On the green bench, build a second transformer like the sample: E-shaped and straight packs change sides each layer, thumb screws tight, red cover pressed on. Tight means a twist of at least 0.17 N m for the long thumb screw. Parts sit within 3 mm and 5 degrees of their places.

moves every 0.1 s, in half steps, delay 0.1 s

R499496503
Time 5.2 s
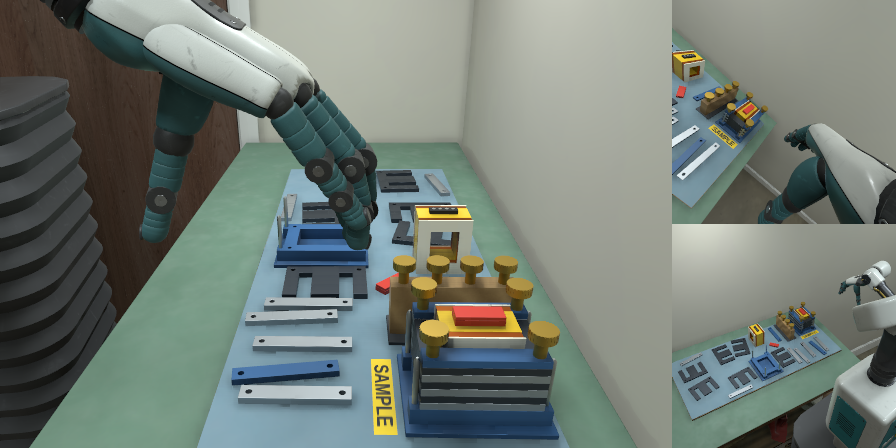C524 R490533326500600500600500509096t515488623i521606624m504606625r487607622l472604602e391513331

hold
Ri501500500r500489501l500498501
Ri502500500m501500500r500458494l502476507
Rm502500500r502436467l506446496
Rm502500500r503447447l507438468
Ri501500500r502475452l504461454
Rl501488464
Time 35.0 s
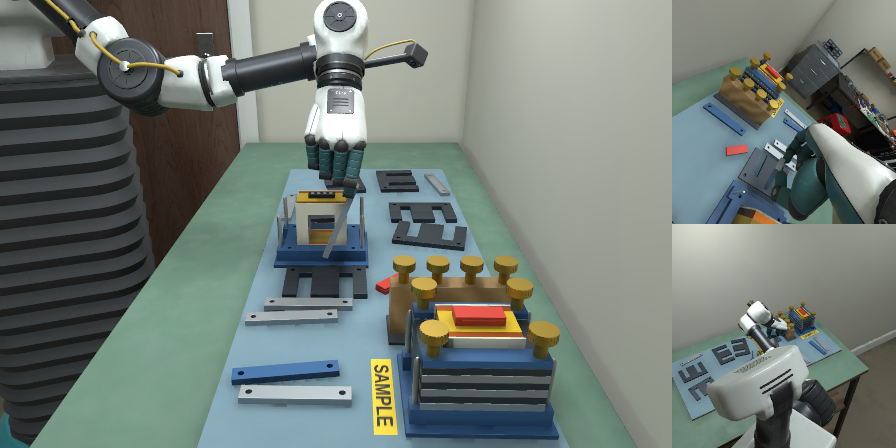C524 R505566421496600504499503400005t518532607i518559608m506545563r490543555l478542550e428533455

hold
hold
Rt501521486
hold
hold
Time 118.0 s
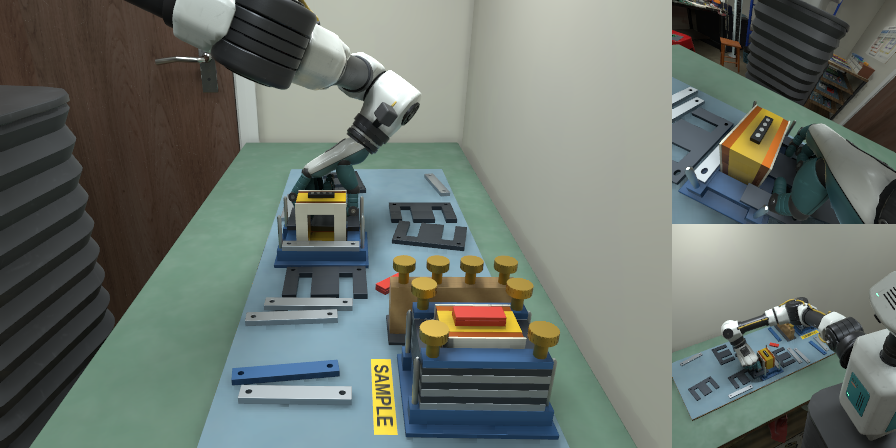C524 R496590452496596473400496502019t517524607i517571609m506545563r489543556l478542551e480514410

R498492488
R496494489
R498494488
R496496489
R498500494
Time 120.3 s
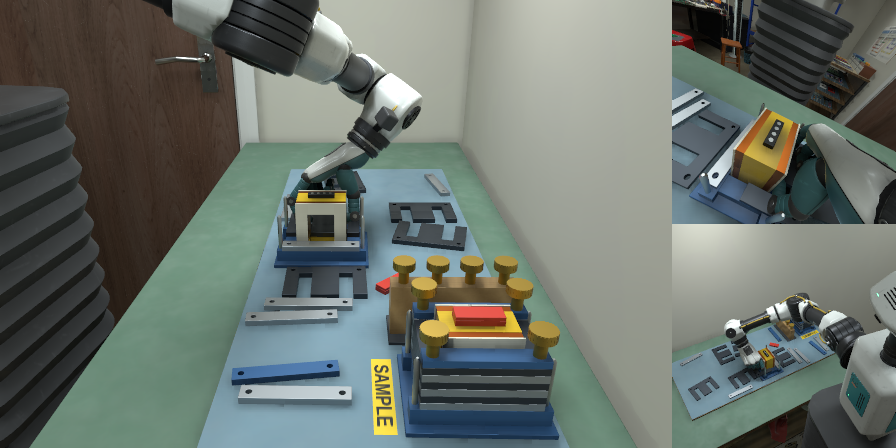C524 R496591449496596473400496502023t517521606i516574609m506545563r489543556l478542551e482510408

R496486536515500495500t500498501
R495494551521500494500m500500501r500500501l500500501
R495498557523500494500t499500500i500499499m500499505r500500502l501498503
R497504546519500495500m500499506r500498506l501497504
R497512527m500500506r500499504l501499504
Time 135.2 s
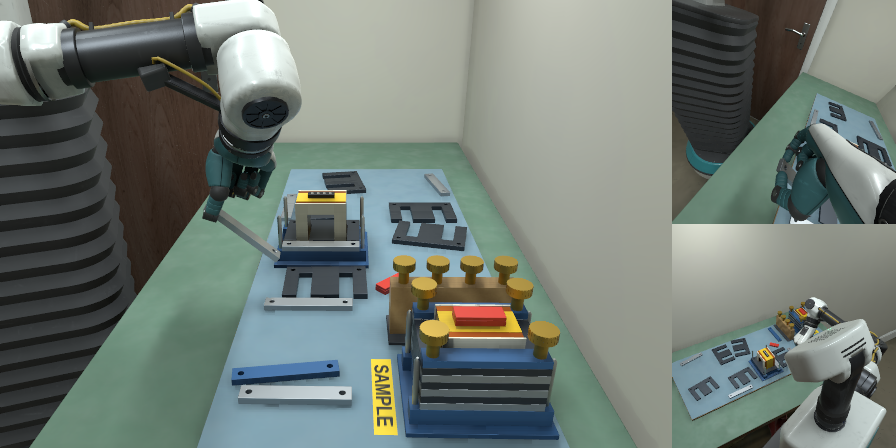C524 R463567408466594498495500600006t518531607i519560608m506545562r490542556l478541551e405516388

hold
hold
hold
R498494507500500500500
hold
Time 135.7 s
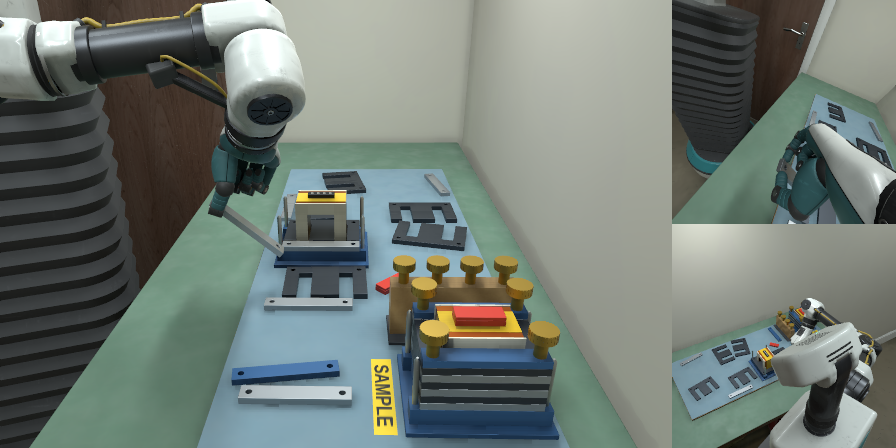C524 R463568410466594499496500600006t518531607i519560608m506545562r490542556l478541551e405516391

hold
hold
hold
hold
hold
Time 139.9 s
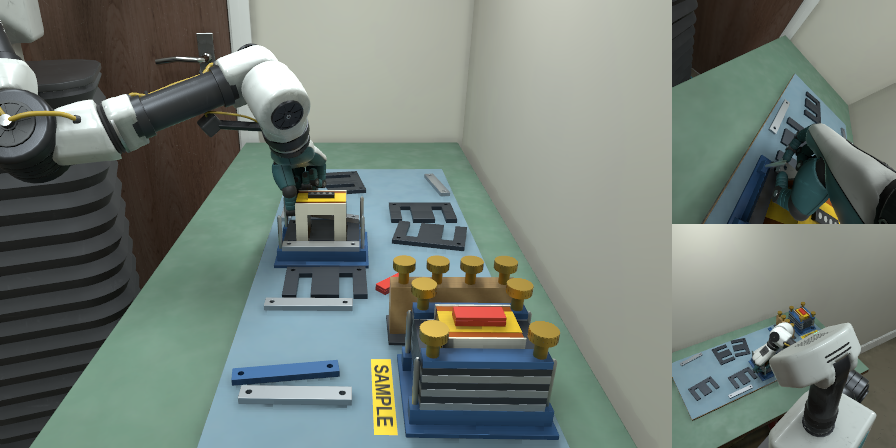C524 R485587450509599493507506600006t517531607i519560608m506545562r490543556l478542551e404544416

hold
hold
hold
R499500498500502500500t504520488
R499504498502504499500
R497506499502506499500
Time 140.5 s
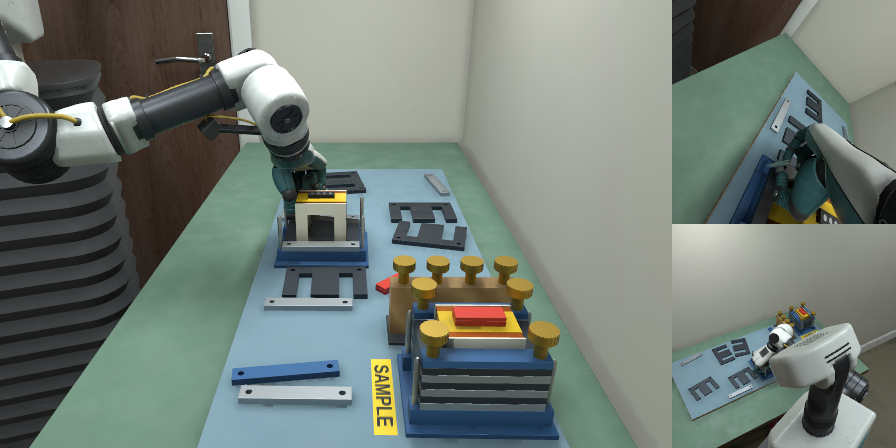C524 R485588450509599492507507599006t517531607i519560608m506545562r490543556l478542551e404545416

R497506497501506502500
R497506499
R499506498500502500500
R499506498
R497504497
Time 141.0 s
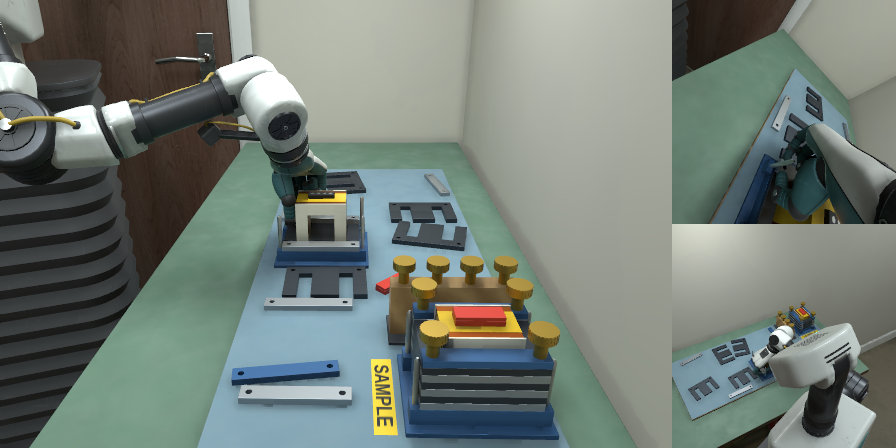C524 R485590450509599493510506599006t518532607i519560609m506545562r490543556l478542551e403545417

R497504497
R498496501500500500500
hold
hold
hold
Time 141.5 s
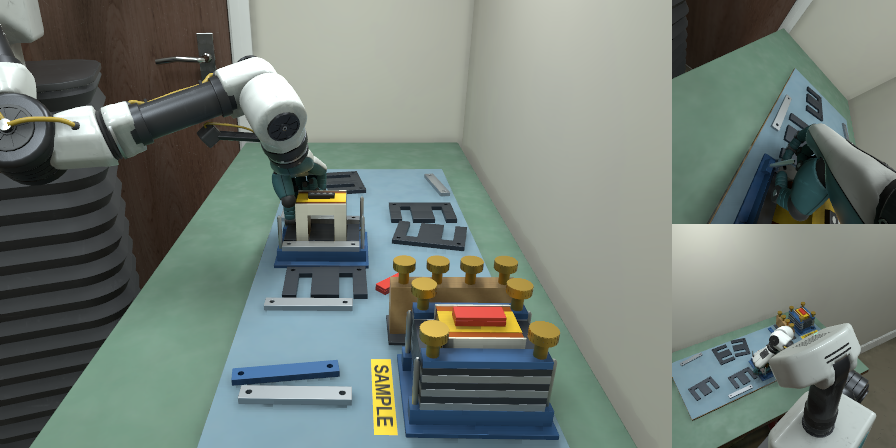C524 R485590450510599493510506599006t518531607i519561608m506545562r490543556l478542551e403545417

hold
hold
R497498499501502502500t502515492i502485490r500501500
Rt501505497i501494497r500501500
Rt499499500i498501500r500499500
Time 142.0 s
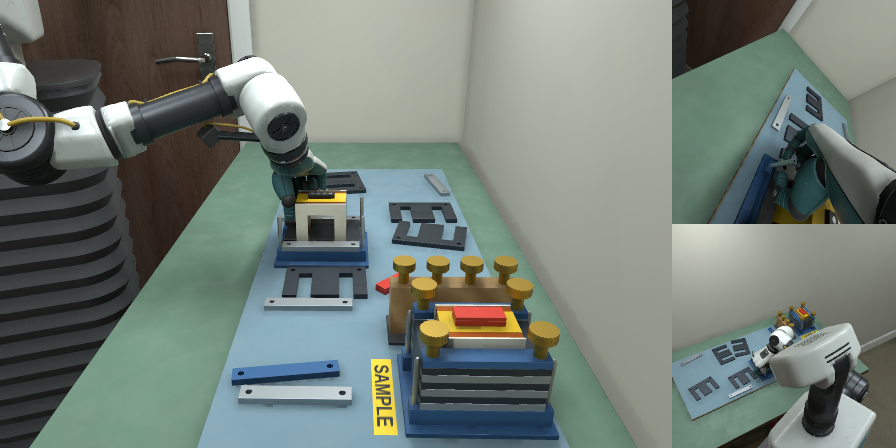C524 R485590450510599493510506599006t519532607i520560608m506545562r490543556l478542551e403545417

Rt499496500i494504500r500499500
Rt500494500i498505500
Ri499504500
Rt500499500
hold
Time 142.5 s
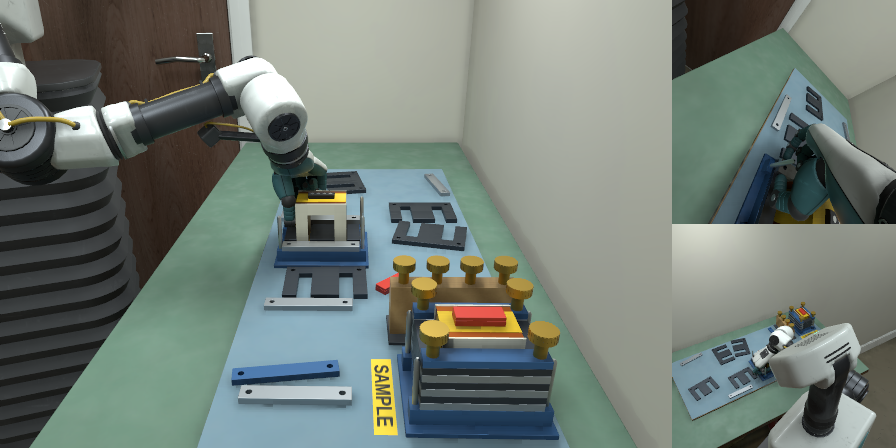C524 R485590450509599493511506599013t518526607i518565609m506545562r490543556l478542551e403545417

R497494499
R497484499
R497474499
R497476499
hold
R498492501
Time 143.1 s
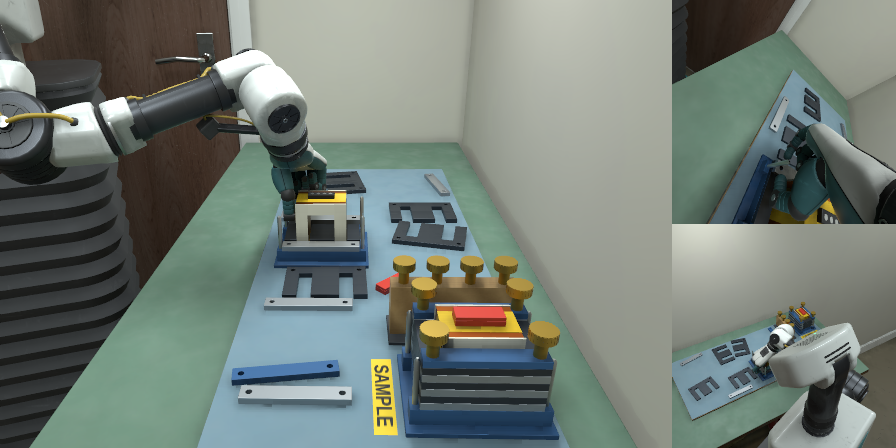C524 R485587450509599493511507599013t518527607i518566609m506545562r490543557l478542551e403544415

Rr500499499
hold
R500486500t499491501i499510499m500499505r499499501l500500503
R500466500i499509499m500498507r500496504l500499503
R500444500t499493501m500499508r500497508l501498506
R501430502500504500500t499498499m500500506r500499505l500499504
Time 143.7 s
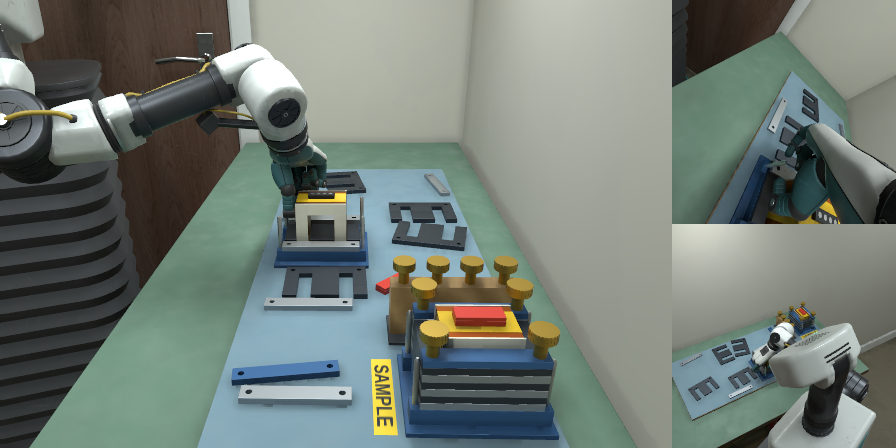C524 R485585449509599493511506599022t517521608i517573608m506544566r490541558l478541553e404543414

R508436504501512502500m500500505r500500503l500500503
R523456504503524503500r500500502l500500502
R540474505504538505500i499500500r500500502
R556482503505550507500
R565482502505556507500r500501501l500500501
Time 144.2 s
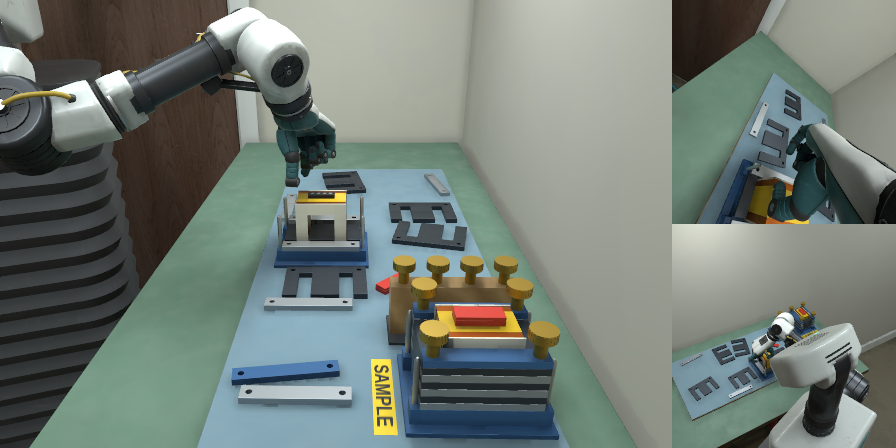C524 R489573450506600493525505597025t516519607i517575608m506543574r490539565l478540558e407540412

R566480501504560505500
R565480502506560504500
R563482503505558502500l501499501
R556484503505552502500
R546484503504544501500
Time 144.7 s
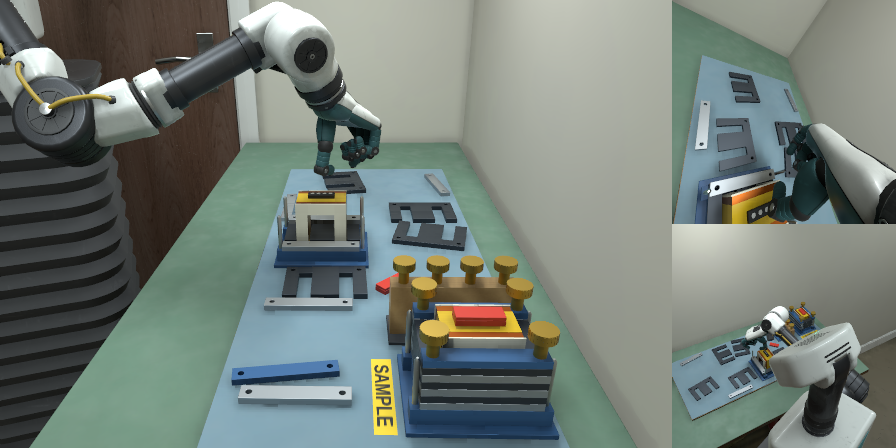C524 R505569450497600497568504573025t516519607i516575608m506543574r490540566l478540559e415541423

R530488502503530501500
R513492502500514500500
hold
hold
hold
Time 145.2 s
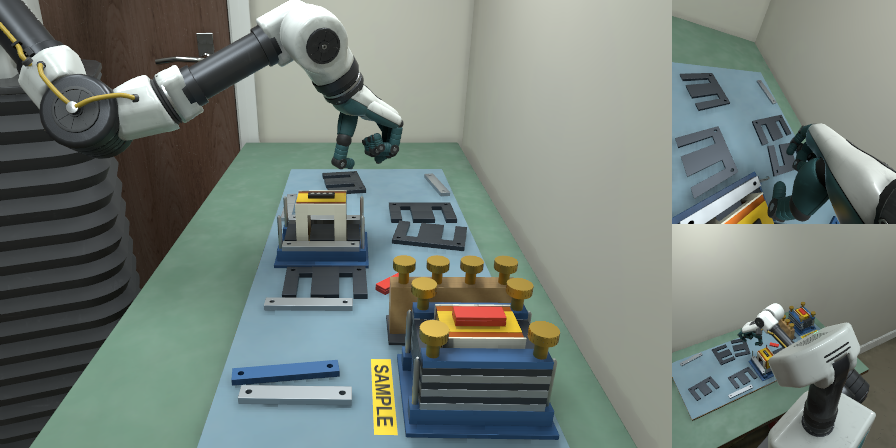C524 R512567450496600500582503556025t516519607i516575608m506543574r490540566l479539560e419541429

R513508502502512499500
R530520502504526501500
R548534504504542501500
R558540502506550500500
R565546504506556500500
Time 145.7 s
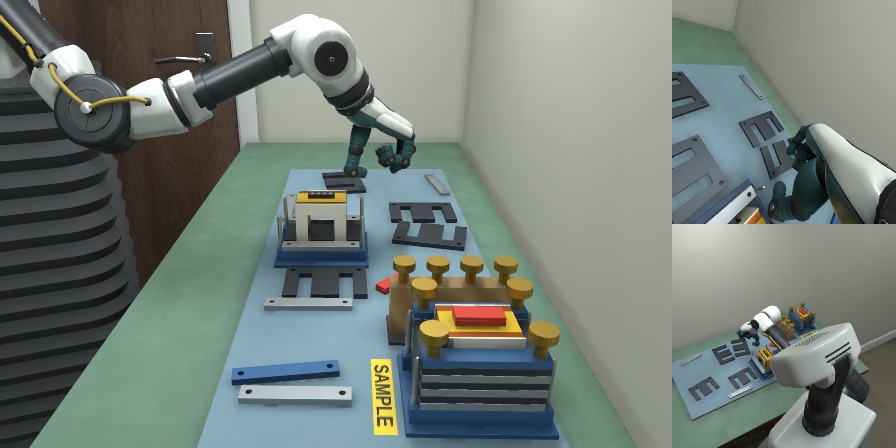C524 R519572450496600504592502539025t516519607i516575608m506543574r490540566l479539560e421542434

R568548501506560498500
R566548501508562497500
R562550501507560495500
R548548502505550496500
R531546504503540497500
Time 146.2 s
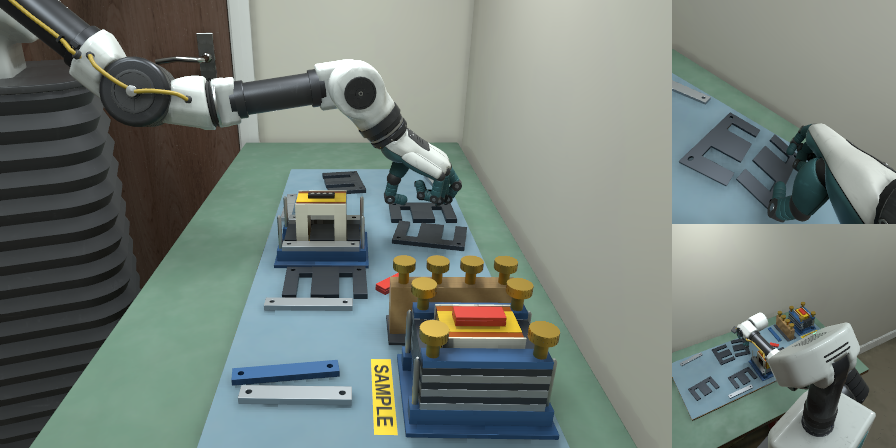C524 R536585451500599512600501491025t516519607i516575608m506543574r490540566l479539560e430537449

R515540501501528496500
R504534501
R498520501499506498500
hold
hold
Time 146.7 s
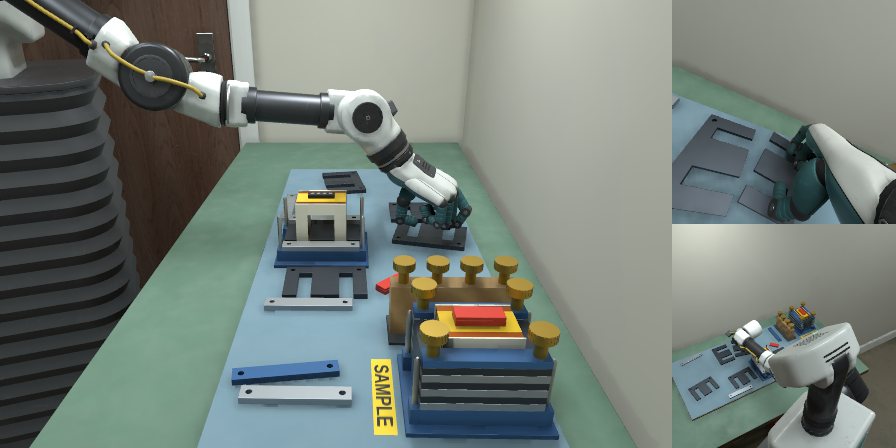C524 R539594451503599513597500475025t516519607i516575608m506543574r490540566l479539560e435532456

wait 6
R497494499
hold
hold
hold
R496504499
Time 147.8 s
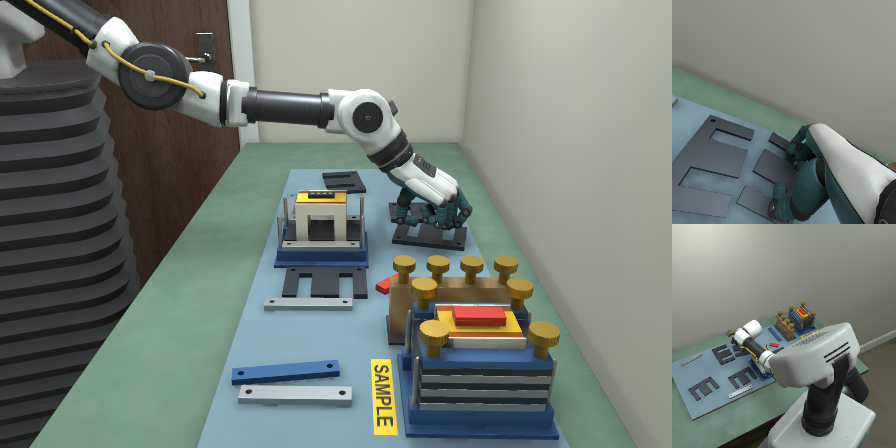C524 R539594451504599513597500474025t516519607i516575608m506543574r490540566l479539560e435532456

R496514499
R496520499
R498520501
R496512501
hold
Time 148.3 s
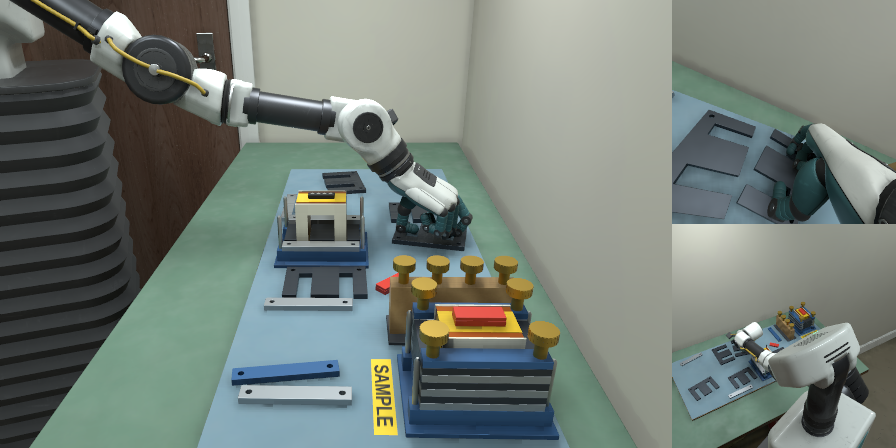C524 R540598450504599513597500474025t516519606i516574608m506543574r490540566l479539560e436530457

Rt501511500i501490500
Rt501506499i501494498m500500499r500500499l500500499
Rt501513497i502488495m500500497r500500497l500500497
Rt502518494i503486492
Rm500500497r500500497l501500497
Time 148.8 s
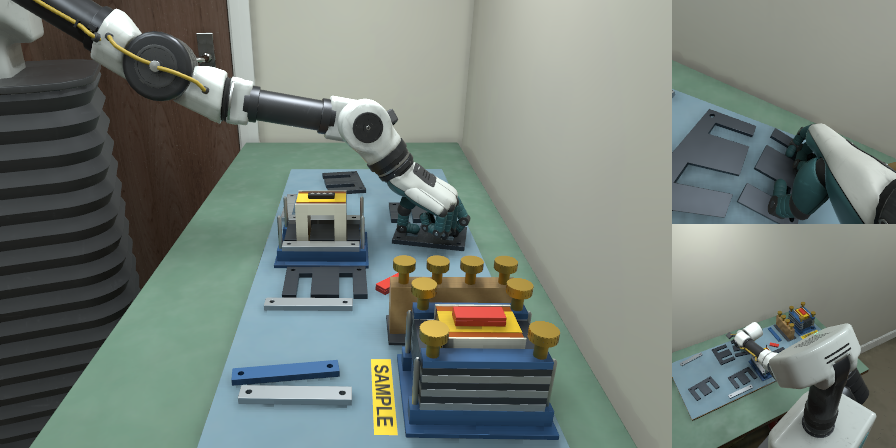C524 R539598450503599513597500474020t517521606i517570607m506543572r490540563l479539557e437529457

Rt502519494i503484493m500500497r500500497l501501497
Rm500500497
Rm500500497r500500497l500500498
Rm500500497r500500497l500500498
hold
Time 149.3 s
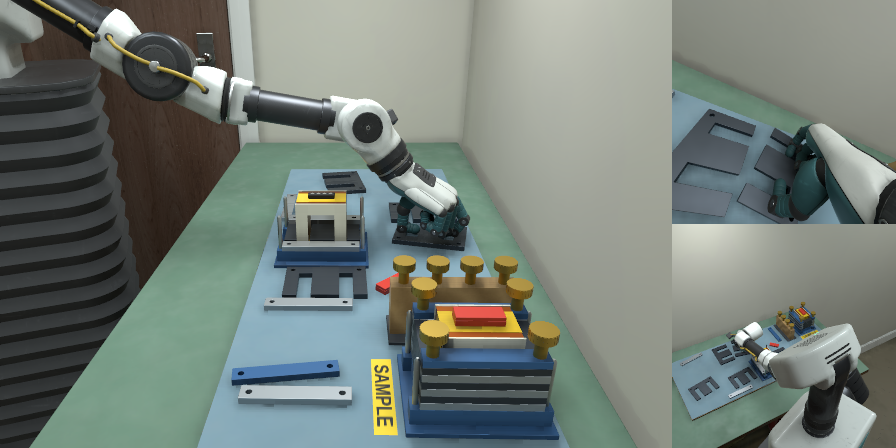C524 R539598450503599513597500474020t517522606i517570607m506543568r490540560l479540554e437529457

Rm500500497r500501498l500501498
hold
hold
R496486501m500501498r499501499l500501499
R496460501
R498424501t501517494i502485494
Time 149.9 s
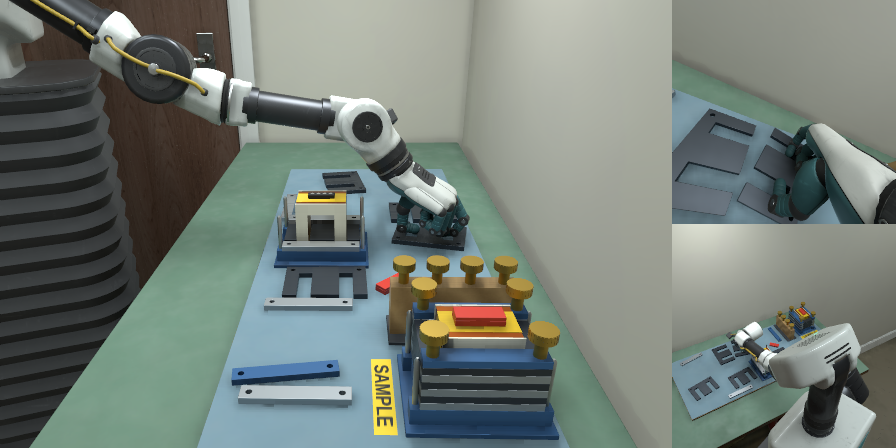C524 R539597450503599513597501474020t517522607i517570608m506544563r490541557l479541552e436530457

R496392501501500497500t501518493i502484493m500501499r500501499l500501499
R489380498t501518492i503483492
R482382492500498500500r500502499
R456418467500492500500
R429456445500488500500
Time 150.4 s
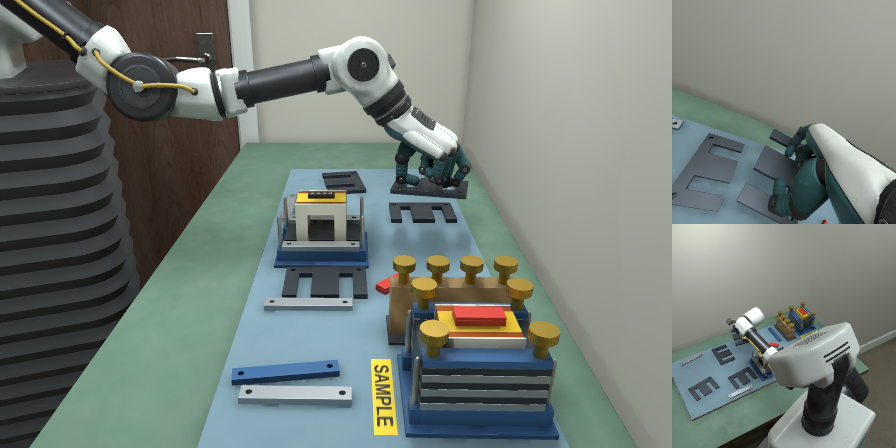C524 R537573449504599513597500475020t517523607i518570608m506545562r490543556l478542551e432536452

R406486430501486502500
R404490429500486500500
R404492429500486500500
R405494430500486500500
R405492430501486502500
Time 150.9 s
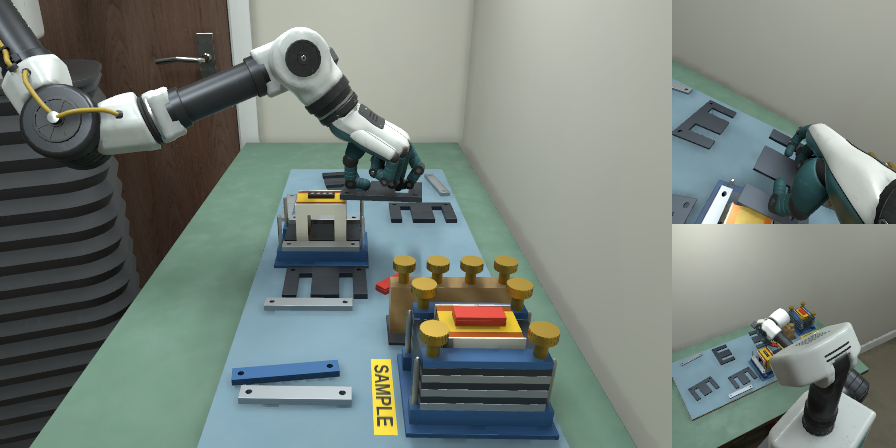C524 R515571432503599513599499486020t517523607i518570608m506545562r490543556l478542551e414544426

R405496432501484502500
R416510439503486501500
R432530452503488501500
R458552473
R482566492
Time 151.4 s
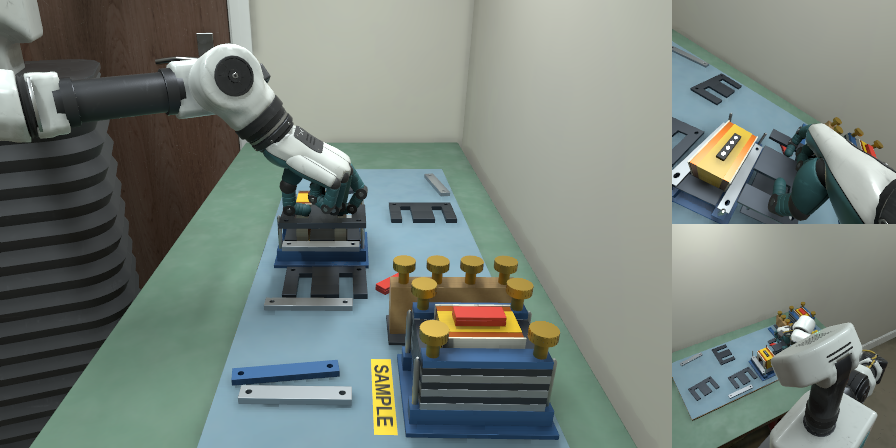C524 R496576417501599514600500497020t517523607i518570608m506545562r490543556l478542551e393527392

R496564501
R501548502
R501526502
hold
hold
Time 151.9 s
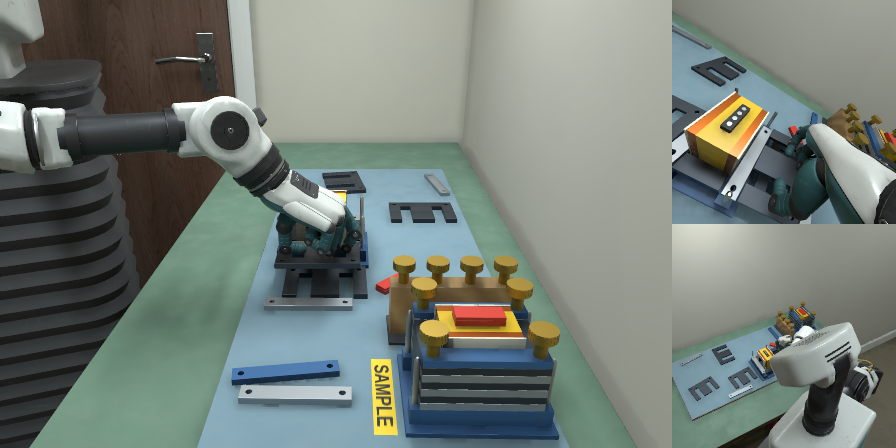C524 R495589417500599514600500497020t517523607i518570608m506545562r490543556l478542551e390535397

hold
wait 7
R501494504506500500500
R503494508510500498500
R503492508510500498500
hold
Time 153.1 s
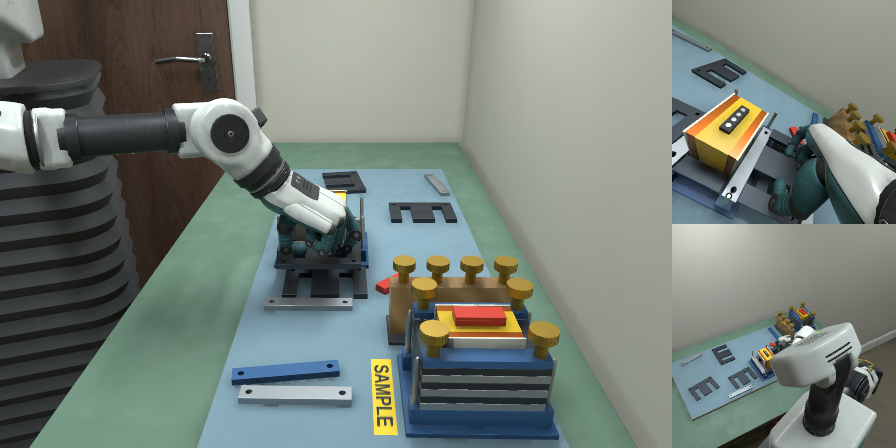C524 R496588418501598519600500497020t517523607i518570608m506545562r490543556l478542551e391534397

hold
hold
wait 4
R499494503503498501500
R498494507
R500494511
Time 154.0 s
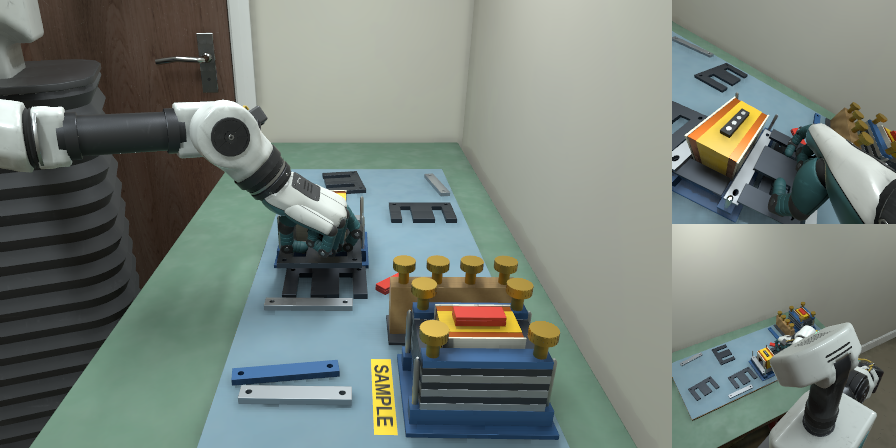C524 R496588418500598521600500498020t517523607i518570608m506545562r490543556l478542551e391534397

R498494513
R497494516
R497494514
R498496513
R500494513t502518491i501483492
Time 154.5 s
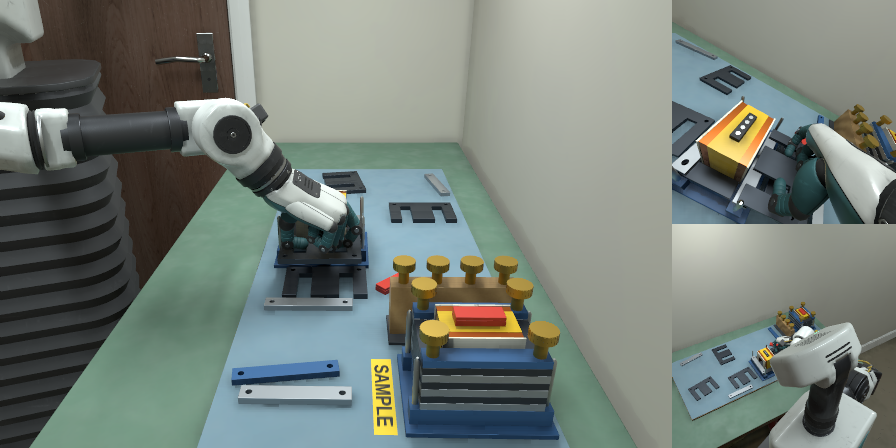C524 R495588421500598521600500498020t517523607i518570608m506545562r490543556l478542551e391535398

R499494515
R499494515
R499494515
R500494513
R500494513
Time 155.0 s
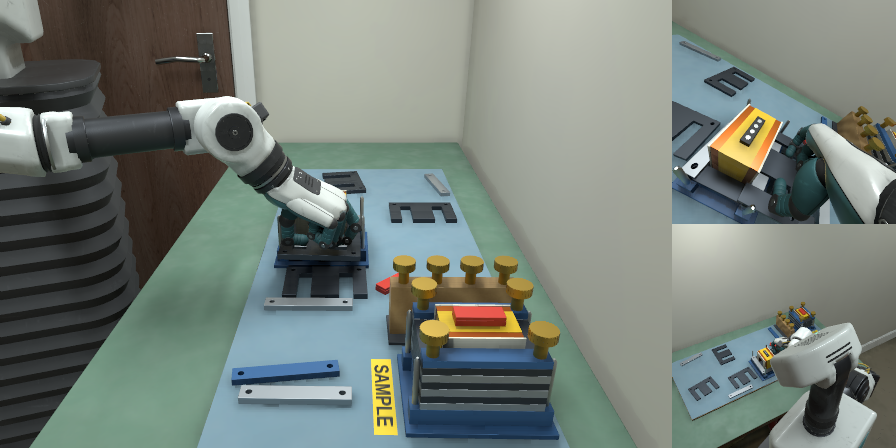C524 R495588424500598521600500498020t517523607i517571608m506545562r490543556l478542551e391538400

R501494515
R499494515
R499494515
R501494515
R501496515
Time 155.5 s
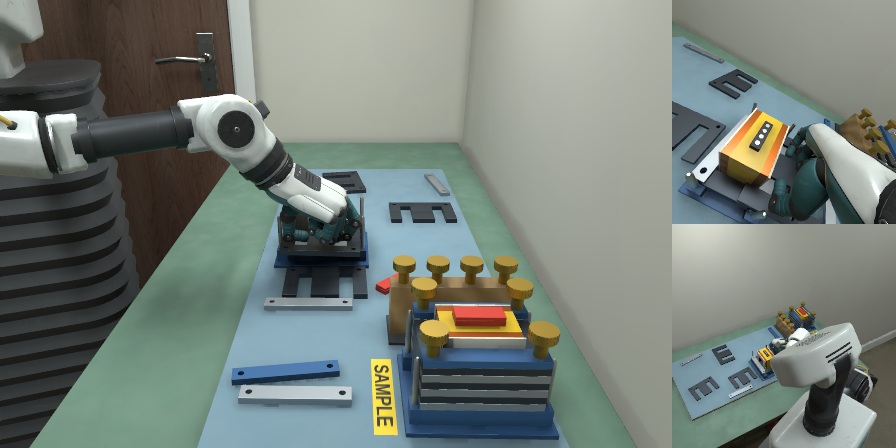C524 R495588427500598521600500498020t517523607i517571608m506545562r490543556l478542551e391540402

R501494515
R500496511
R500500506
R499504503
R499506503
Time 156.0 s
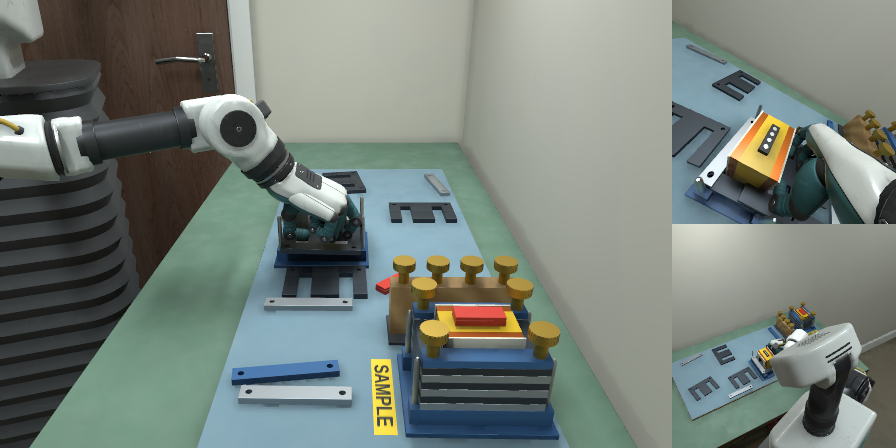C524 R496589429500598521600500498020t517523607i517571608m506545562r490543556l478542551e391542405

R499506503
hold
R500496500
hold
hold
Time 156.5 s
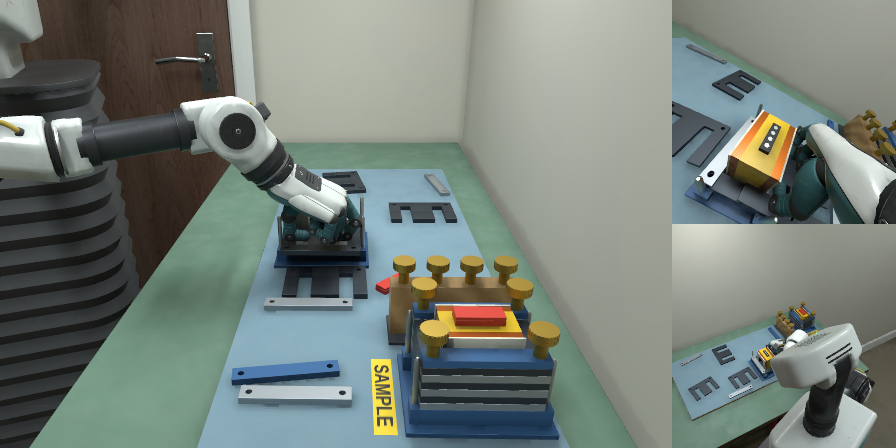C524 R496589429501598521600500498020t517523607i517570608m506545562r490543556l478542551e391542405

R499496503
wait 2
R499498503t501511496i502490496
Rt500501500i500499500
Rt500498500i500502500
Rt500496500i500503500
Rt500497500
hold
R498492501i500502500
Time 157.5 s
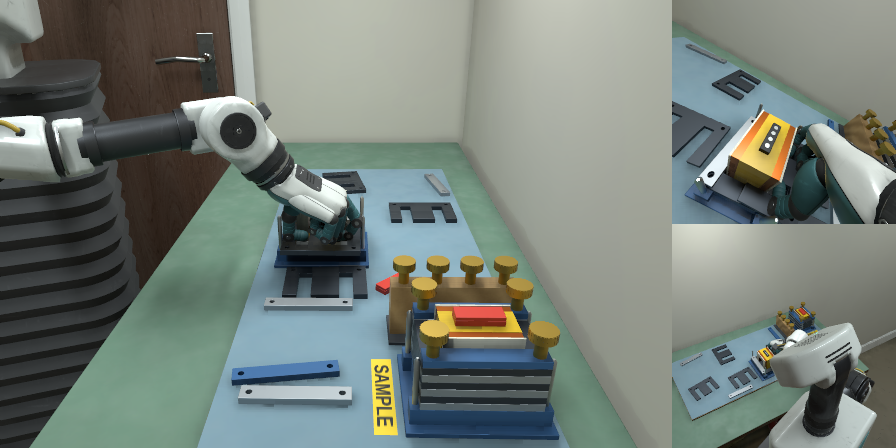C524 R496589430500598521600500498024t517520607i517572608m506545562r490543556l478542551e391542405

R499484503
R500482494498500501500
R499488473492500501500m500500501r500499501l500500501
R499496456485498501500m500499505r500498504l500498504
R498498448483498500500t500501499m500498507r500499503l500499503
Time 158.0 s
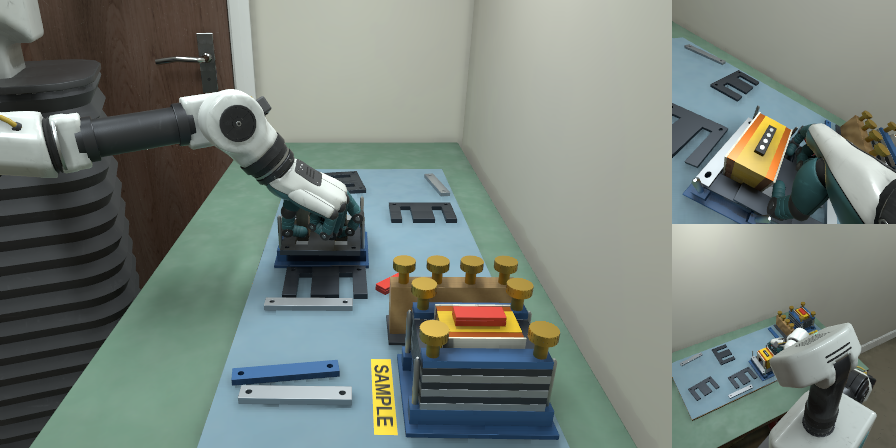C524 R496587427500598519600500498025t517519607i517574608m506545562r490543556l478542551e391540403

R499504456487498500500i500499499m500499508r500498506l500499504
R499512475m500499507r500500504
R498520490m500500505r500500504l501498504
R499522496r500500503l501498503
R499518504r500500502l501499503
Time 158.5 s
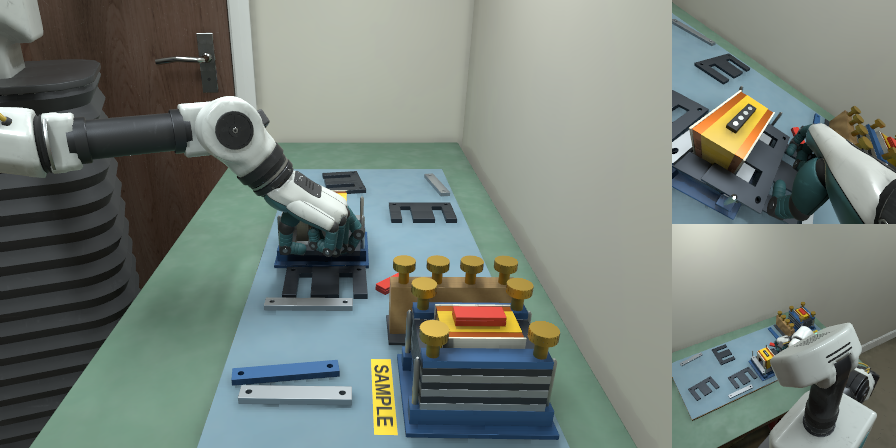C524 R495590418499599511600501499023t517520606i517573607m506543573r490541563l478540556e391538400

R500508519r500500502
R498500530r500500501
R498496537r500499501l500500501
R500496534
R500498523
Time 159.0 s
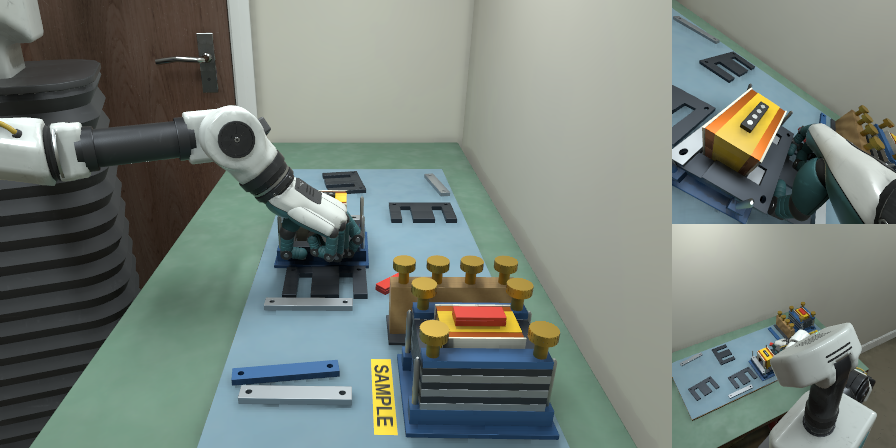C524 R495593422499599511600501499023t517520606i517573607m506543574r490541565l479539559e391542405

R499498515t500500501i500500501
R498498513
R500496511
hold
hold
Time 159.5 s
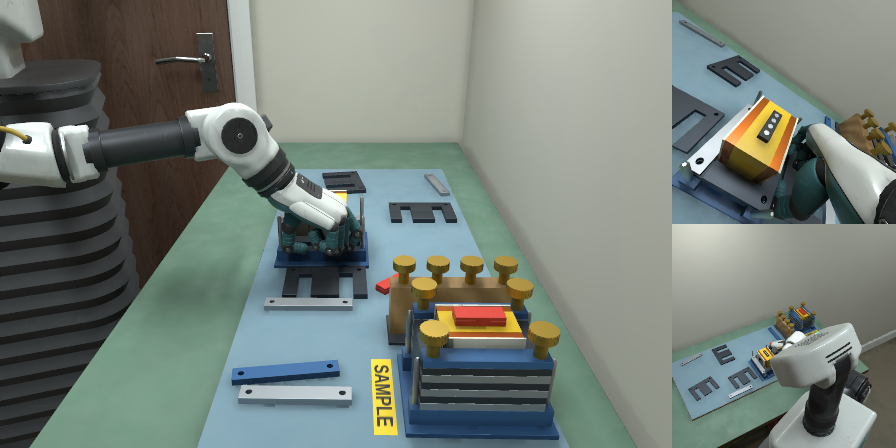C524 R495593426499599511600501499023t516520607i516573608m506543574r490540566l478539560e391544408

Rt500500499i500500499
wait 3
R499490492497500499500
R498482484
R498484484497500499500
hold
hold
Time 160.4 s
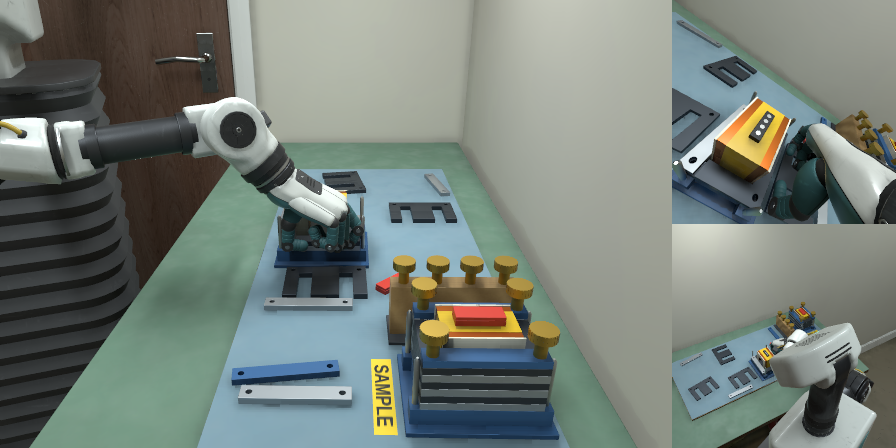C524 R496591424500599510600500499023t516520606i517573607m506543574r490540566l478539560e391542406

hold
hold
R498474501t501505500i501495500
R499448503
R501414502t500503500i500498500
R507404508498502501500t500503499i500497499r500500499l501500499
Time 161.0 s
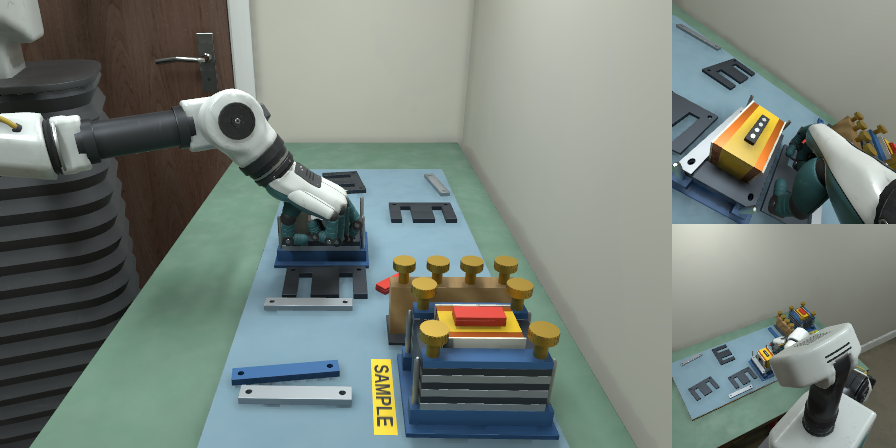C524 R496586423500600510600500499018t517524606i517570607m506543574r490540566l478539560e392540403

R534426524496506499500t500501500i500499500r500500501l501500500
R565462544496512499500t500503499i501494499m500500499r500500499l500500499
R588488562494514500500t500499501i500500501m500500501r500500501l500500501
R599496573492516501500
R601498574490516502500t500499501m500500501
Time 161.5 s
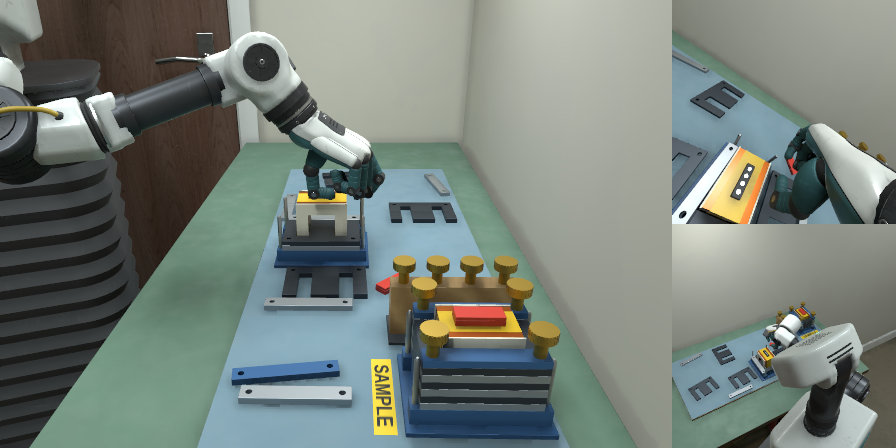C524 R506573430501600507600499492013t517527606i518566607m506543573r490540565l479539559e404544415

R601498574490516502500
R587510564492514501500
R570532553494510500500
R542554534494506500500
R519568517
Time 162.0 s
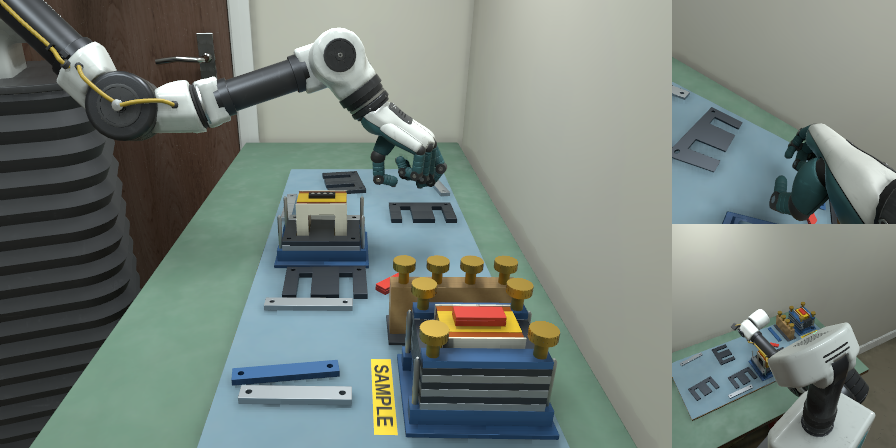C524 R529575445499600502598501480015t517526607i517568608m506543574r490540566l479539560e426541449

R501556504
hold
hold
R496498501
R496498501
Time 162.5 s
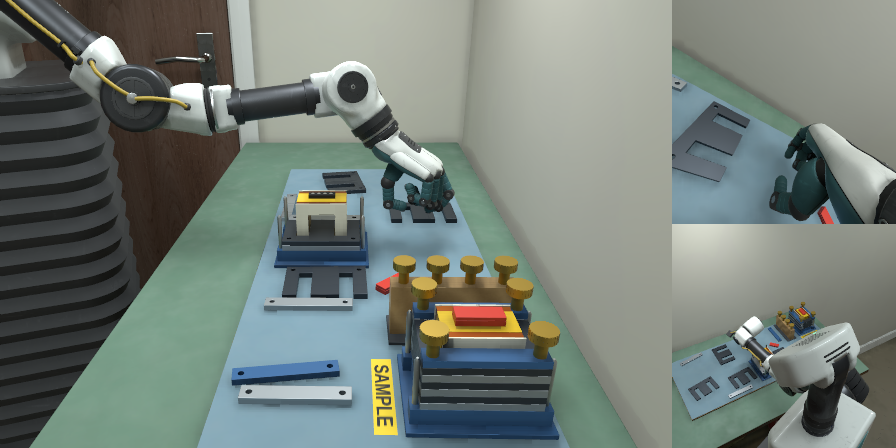C524 R532586447499600500598500479015t517526607i517568608m506543574r490540566l479539560e428540453

hold
hold
B502500506
B506501520
B510503536
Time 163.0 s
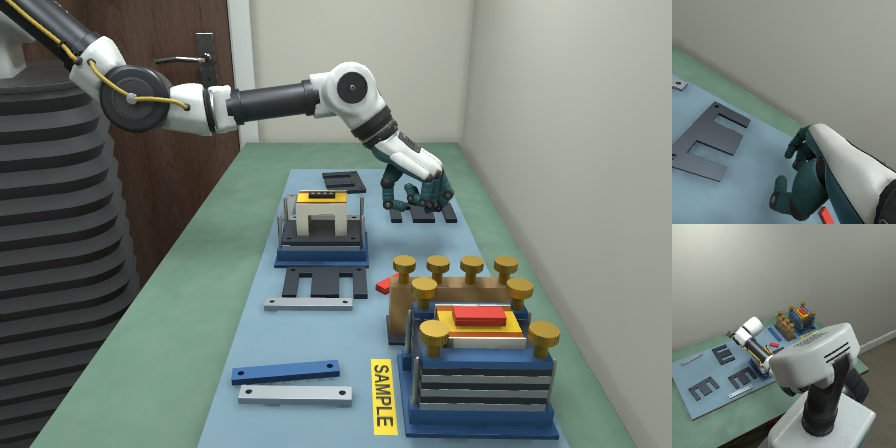C524 R532586448500600500598500480015t517526607i517568608m506543574r490540566l479539560e428540454

B514504551
B517504561
B519505566
B519505566
B517504561
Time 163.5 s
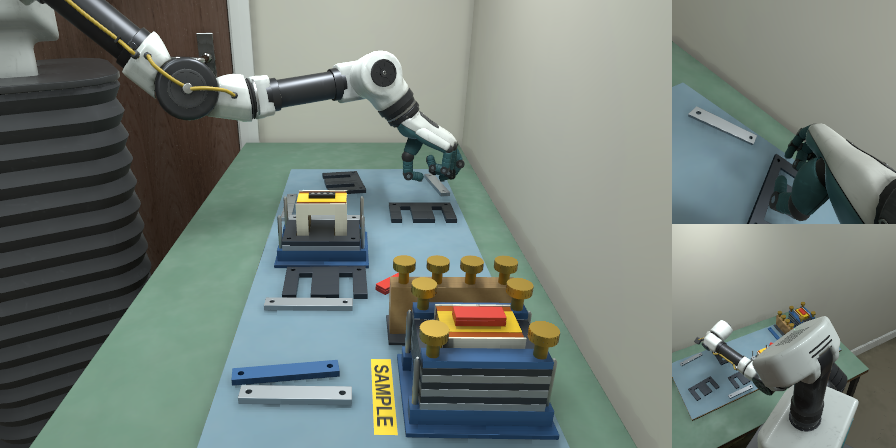C524 R545586488500600500600500499015t517526607i517568608m506543574r490540566l479539560e442540474

B514503551
B510503536
B505502518
hold
hold
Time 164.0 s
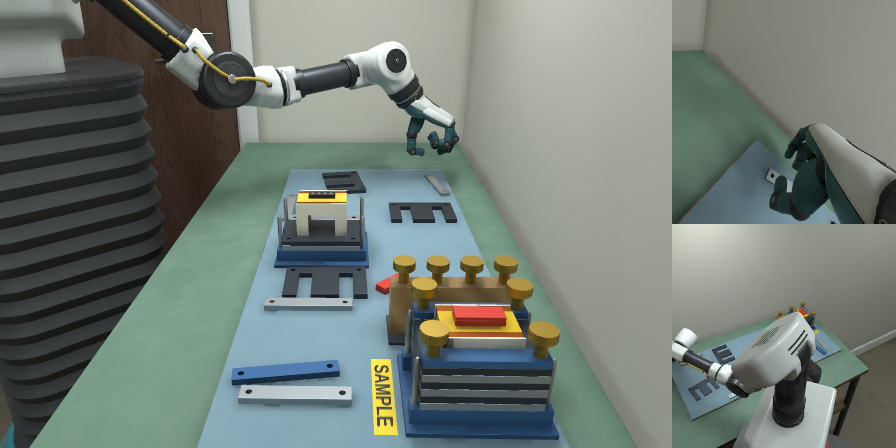C524 R550586524500600499599501515015t517526607i517568608m506543574r490540566l479539560e450540492

hold
hold
hold
hold
hold
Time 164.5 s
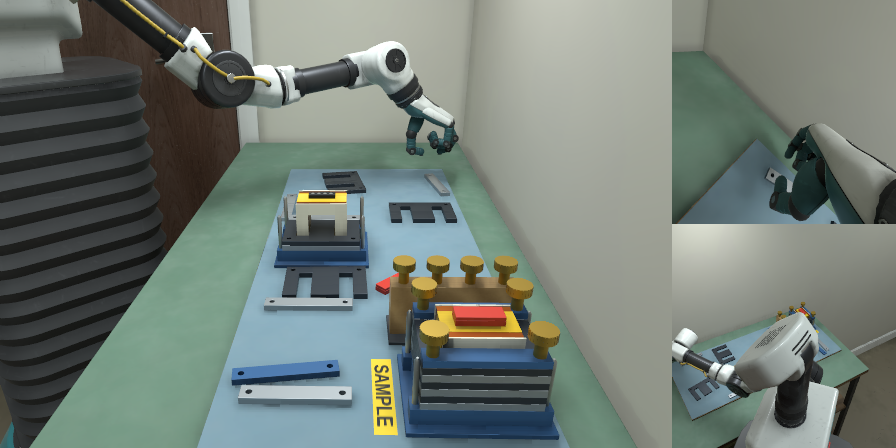C524 R550586524500600499599500515015t517526607i517568608m506543574r490540566l479539560e450540492

hold
hold
hold
R498514494
R498532490502502499500
